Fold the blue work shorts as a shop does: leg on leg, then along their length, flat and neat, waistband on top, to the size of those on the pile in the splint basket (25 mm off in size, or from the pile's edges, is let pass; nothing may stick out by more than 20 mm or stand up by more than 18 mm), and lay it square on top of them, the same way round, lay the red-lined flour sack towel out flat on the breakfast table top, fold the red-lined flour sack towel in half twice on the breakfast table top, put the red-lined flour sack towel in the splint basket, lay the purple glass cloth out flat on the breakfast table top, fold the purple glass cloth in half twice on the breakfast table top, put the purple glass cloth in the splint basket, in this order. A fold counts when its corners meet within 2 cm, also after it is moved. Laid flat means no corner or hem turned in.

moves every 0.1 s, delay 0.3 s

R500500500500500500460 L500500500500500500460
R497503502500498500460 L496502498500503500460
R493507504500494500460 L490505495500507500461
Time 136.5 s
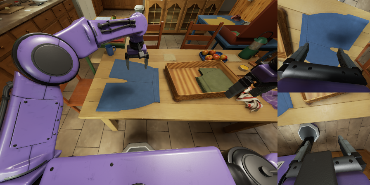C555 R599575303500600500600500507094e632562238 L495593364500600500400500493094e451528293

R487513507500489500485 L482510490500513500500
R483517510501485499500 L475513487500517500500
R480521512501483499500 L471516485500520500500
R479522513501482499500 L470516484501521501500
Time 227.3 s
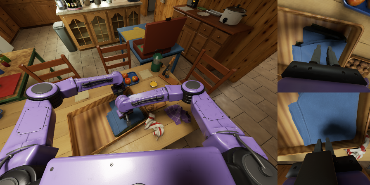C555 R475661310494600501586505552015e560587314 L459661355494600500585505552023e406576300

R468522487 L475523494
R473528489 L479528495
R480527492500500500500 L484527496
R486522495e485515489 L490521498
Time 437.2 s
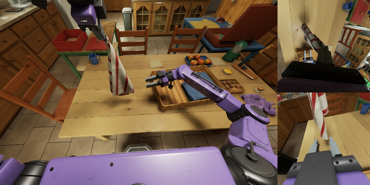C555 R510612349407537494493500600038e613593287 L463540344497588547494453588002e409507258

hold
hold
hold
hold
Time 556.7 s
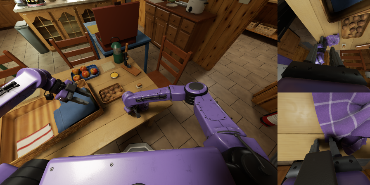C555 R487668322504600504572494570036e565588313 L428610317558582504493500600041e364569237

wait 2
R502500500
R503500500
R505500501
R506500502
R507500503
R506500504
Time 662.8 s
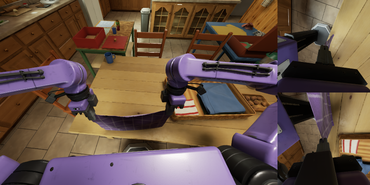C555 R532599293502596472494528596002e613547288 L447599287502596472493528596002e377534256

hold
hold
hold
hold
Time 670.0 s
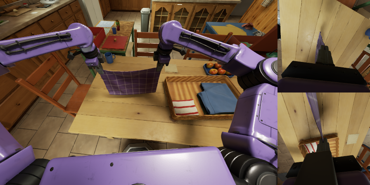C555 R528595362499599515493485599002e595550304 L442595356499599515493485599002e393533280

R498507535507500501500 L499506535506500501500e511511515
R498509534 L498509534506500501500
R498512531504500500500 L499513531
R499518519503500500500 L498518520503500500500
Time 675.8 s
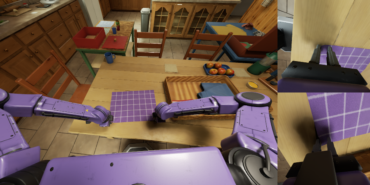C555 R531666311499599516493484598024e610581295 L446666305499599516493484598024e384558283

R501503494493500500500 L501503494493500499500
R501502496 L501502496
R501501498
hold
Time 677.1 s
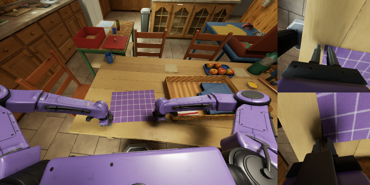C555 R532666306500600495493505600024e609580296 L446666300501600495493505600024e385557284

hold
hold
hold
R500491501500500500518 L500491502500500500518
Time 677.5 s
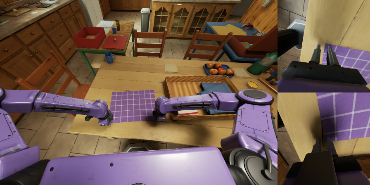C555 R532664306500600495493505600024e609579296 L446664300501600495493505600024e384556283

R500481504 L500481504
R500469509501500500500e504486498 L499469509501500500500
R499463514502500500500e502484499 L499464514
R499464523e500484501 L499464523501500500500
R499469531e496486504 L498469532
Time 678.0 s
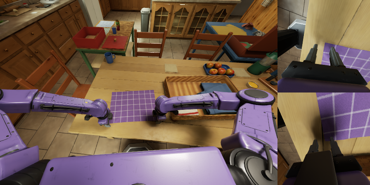C555 R532661306500600495493505600042e609578296 L446661301501600495493505600042e384554281

R499477539e493489507 L498476538
R499481542e491491509 L498481542
R499485544e489494510 L498485543
R499487544e488497511 L498488544
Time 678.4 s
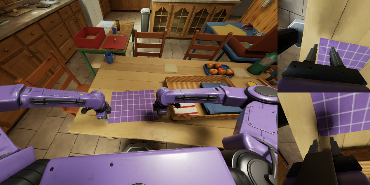C555 R531649314500600497493503600042e610572297 L446649308501600496493504600042e383548278

R499491544 L498491545
R498494545 L497494545
R498497546500500500500 L498497546e515507517
R498499546 L498500545e516510518
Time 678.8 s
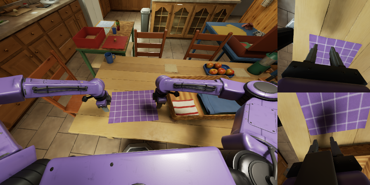C555 R531643328500600496493504600042e606570299 L445643322501600496493504600042e386547281

R498503545 L498503546e518513520
R497506545500500500500 L498505545500500500500e520513520
R497509544 L498508545e522516521
R497511543500500500500 L498510543500500500500e523517520
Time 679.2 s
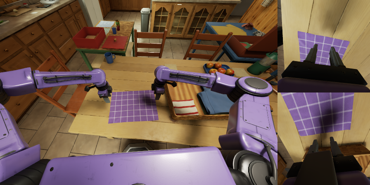C555 R530641344500600496493504600042e600569304 L444641338501600496493504600042e391548287

R497511534500500500500 L498510535e520516517
R498509525 L499509525500500500500e515514512
R499505513 L500505513
hold
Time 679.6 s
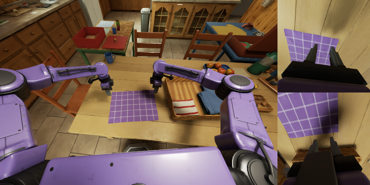C555 R529644360500600495493505600042e591572309 L443644354501600495493505600042e399554294

hold
hold
hold
hold
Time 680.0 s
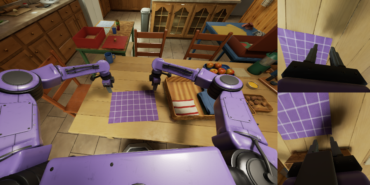C555 R528646366500600494493506600042e586574311 L443646361501600494493506600042e403557298

hold
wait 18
R500503504 L499504504
R500508508 L499508508
R500514512 L499514512
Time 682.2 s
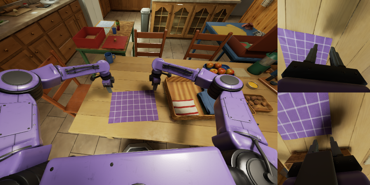C555 R528646366500600495493505600042e586574311 L443646361501600495493505600042e403557298

R501518514499500500500 L499517515
R501521514 L499521515499500500500
R501523513 L499522513
R500524510 L499524510
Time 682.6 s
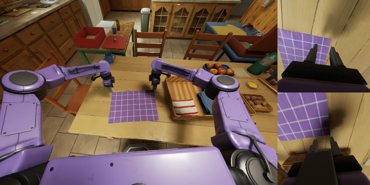C555 R528649369500600495493505600042e584575312 L442649363501600495493505600042e405559299

R500525508e487518501 L499525507
R500525505 L500526505
R500526503 L500525503
R500521502 L500521502
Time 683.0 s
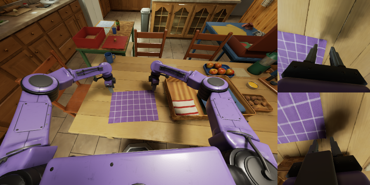C555 R529656373500600494493506600042e578579313 L442656367501600493493507600042e410566302

R500515500 L500515501
R500507500
R500503499
hold
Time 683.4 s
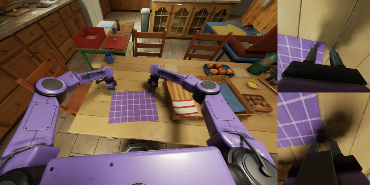C555 R528666375500600494493506600042e575585313 L442666369501600494493507600042e413572303

R500500500
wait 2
R500501500 L500501500
R500502499 L500502499
R500503499 L500504499
R500503499 L500504499
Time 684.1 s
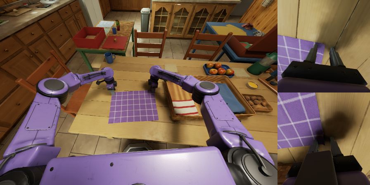C555 R528667375500600494493506600042e574586313 L442667369501600494493506600042e414573303

R500503500
R500503500 L500502500
hold
L500502500
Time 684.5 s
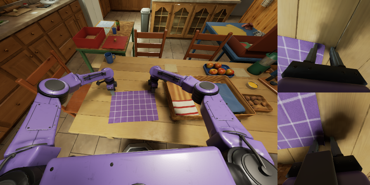C555 R528668375500600494493506600042e574586313 L442668369501600494493506600042e414574304

hold
hold
R500502499499500500492 L500502499500500500492
R500502498 L500502497
R500502495 L500502495
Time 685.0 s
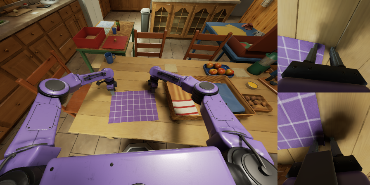C555 R528668375500600495493505600042e574587313 L442668369501600494493506600042e414574304

R501502493500500500492 L500502493499500500492e494501498
R501502491 L500502492
R501502491499500500492 L501502491499500500492
R501502492 L501502491
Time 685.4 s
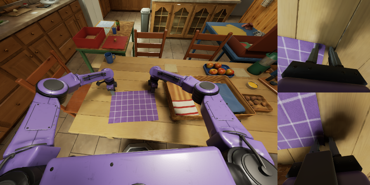C555 R528669374500600494493506600027e574586313 L442668368500600495493505600027e413573303

R500502493499500500492 L501502492499500500492
R500502494 L500502494
R500502496500500500496 L500502496499500500496
hold
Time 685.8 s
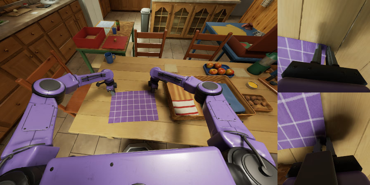C555 R529668372500600494493506600011e577586313 L442668366501600495493505600011e411572303

R500502499499500500497 L500503499500500500497
hold
hold
hold
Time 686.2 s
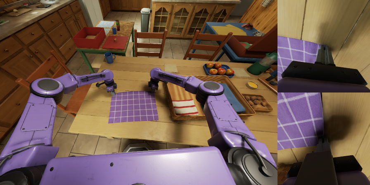C555 R529668371500600495493505600004e578585312 L442668365501600494493506600005e410572303

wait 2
R500496499 L500496499
R500489499501500500500 L500489498
R501480497502500500500 L501480496501500500500
R501473494503500500500e517488497 L501474493502500500500
R500471488503500500500 L501471489503500500500
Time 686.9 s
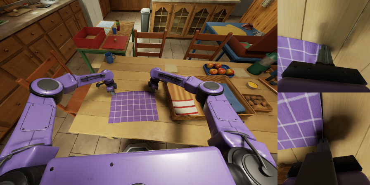C555 R529668370500600494493506600002e578585312 L442668365500600494493506600002e410571302

R500472486503500500500 L501472486503500500500
R501475483503500500500 L501475483504500500500e481476487
R501477481504500500500 L500477481504500501500e481479486
R501479478504500500500 L501479478504500500500
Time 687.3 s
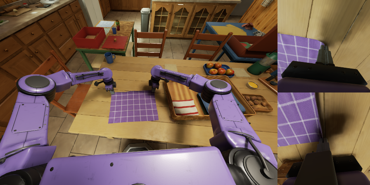C555 R529660368500600497493503600002e584581311 L443660362500600497493503600002e406565300

R501481476504500500500 L501481476504500500500
R501484475504500500500 L502484474504500500500
R501487474504500500500 L501487474505500501500
R501490472505500501500 L501490473505500501500
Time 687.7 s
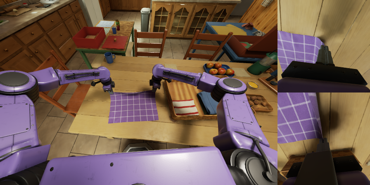C555 R529652362500600502493498600002e591576308 L443652356500600502493498600002e400556295

R502492471505500501500e520496487 L501492471505500500500e484488483
R501494470505500501500e518498487 L502494470504500500500e485491484
R501496470504500500500e516499489 L502496470504500500500e485492484
R501499470504500500500e514498489 L501499471504500501500e488493486
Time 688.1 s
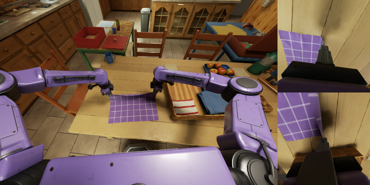C555 R530647353500600507493493599002e598572305 L443647347499600508493492599002e394549290

R501501471504500500500e512499490 L500501470504500501500
R501504471504500500500e512501490 L501504470504500500500
R501506471504500500500e510503491 L501506471504500500500
R501509471504500500500 L501509471504500500500
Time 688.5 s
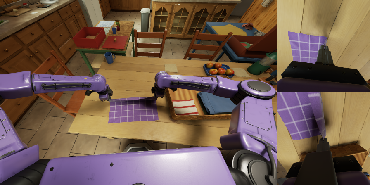C555 R530645342499599513493487599002e605571301 L444645337499599513493487599002e389546284

R501511472504500500500 L501510472504500501500
R501514473504500500500 L502513474504500501500
R501516475503500500500 L502516475503500500500
R501518476503500500500 L501519476503500500500
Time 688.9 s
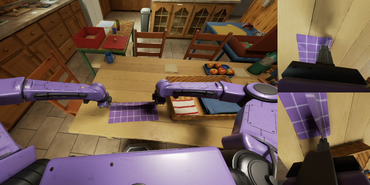C555 R530647332499598518493482598002e608571297 L444647326499598518493482598002e385546280

R502520478503500500500 L501520477503500500500
R502521478503500500500e503515495 L501522478503500500500
R502522479 L501522480502500500500
R501518484 L501518484502500500500
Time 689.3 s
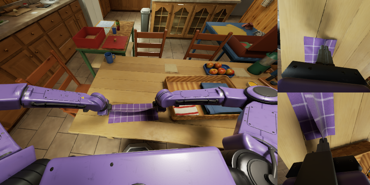C555 R531652323499597522493478597002e610573296 L445652317499597522493478597002e384547279

R500514489501500501500 L500513489
L500507494
R500503497
hold
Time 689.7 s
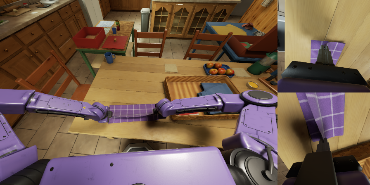C555 R531659316499597525493475597002e611578294 L445659310498597525493475597002e384552281

hold
hold
R500501500 L500501499
R501503499 L500503497e499506500
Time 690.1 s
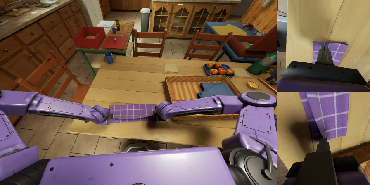C555 R532661314498597525494475597002e611579294 L445661309498597526493474596002e384553282

R501505497 L500505494
R501506495 L501506493
R501507494 L501507492
R501507494 L501507493
R500506496 L500506495
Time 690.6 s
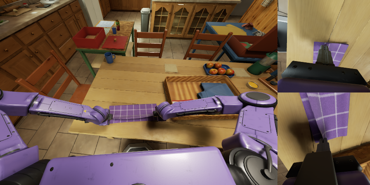C555 R532662314498597525494475596002e611580294 L446662308498597526493474596002e384555282

R500505497 L500505497
hold
hold
hold
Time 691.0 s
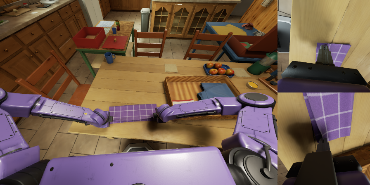C555 R532665312498597525494475597002e611581294 L446665305498597526493474596002e384557283

R500499499 L500499499
L500499498
R500498499499500499500 L500498497499500500500
R500498499 L500498496498500500500
R500498499498500499500 L500499495497500500500
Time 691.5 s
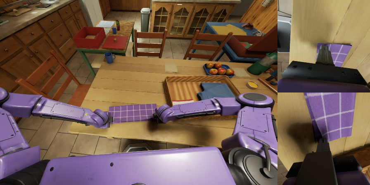C555 R532665312498597525494475597002e611581294 L446665305498597526493474596002e384557283

R500500498497500500500 L500500495497500500500
R500501498497500500500 L500501495497500500500
R500501499497500500500
hold
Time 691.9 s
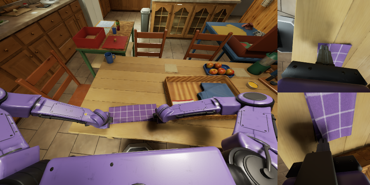C555 R532665311499597524493476597002e611581294 L446665303499597523493477597002e384556282

R500500500
hold
hold
R500500500500500500522 L500500499499500500522
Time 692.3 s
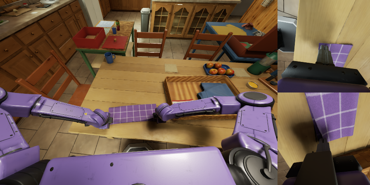C555 R532665311499598520493480598002e611580294 L446665302499598521493479597002e384556283

hold
hold
hold
hold
R500500499499500500500 L500500500499500500500
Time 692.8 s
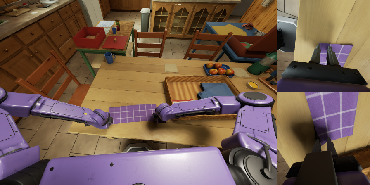C555 R532665311499598520493480598024e610580295 L446665302499598520493480598024e384556283

R500501497496500500500 L500501498497500500500
R500502495493500500500 L500502495493500500500
R501503493490500499500 L501503492490500499500
R501503491489500499500 L501503491488500499500
R501503491488500499500e497502502 L501503491488500499500
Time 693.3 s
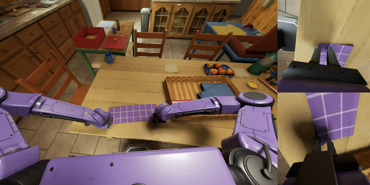C555 R532665310499598518493482598024e610580295 L446665302499598518493482598024e384556283

R500503492488500500500 L500503492489500499500
R500504493489500500500 L500503493490500499500
R500503494492500500500 L501503494492500499500
R500502495495500500500 L501502496494500500500
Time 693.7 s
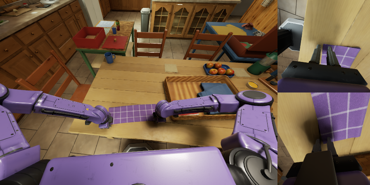C555 R532666308500600505493495600024e610580295 L446666299500600505493495600024e386554284

R500501497497500500500
R500499499
R500497500 L500498500
R500493501 L500493500
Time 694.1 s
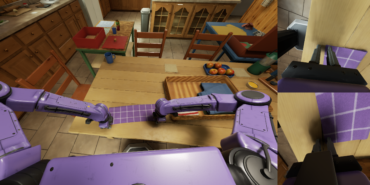C555 R532667306500600495493505600024e609580296 L446667297500600496493504600024e387554285

R500487501 L500487500
R500482502 L500481501e493491490
R500478503 L500478502
R500481503 L500481503
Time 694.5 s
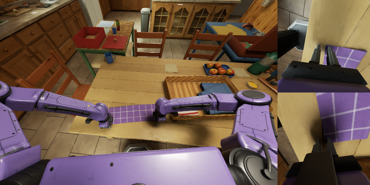C555 R532666306500600494493506600024e609580296 L446666297500600495493505600024e388553285

L500489502
hold
R500500500
hold
